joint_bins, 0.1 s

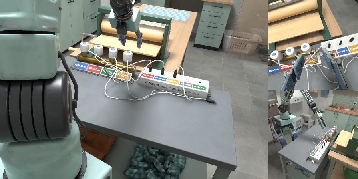R joints -43 23 -30 114 50 10 138, 615 173 205, 61 15 -77, 23 -97 0, 56. Torso joints 361. Base. Camera -136 -260 538, 74 39 -55, 51 -85 8

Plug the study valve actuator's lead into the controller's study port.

128 128 128 128 128 128 128 104 128 130 118 128
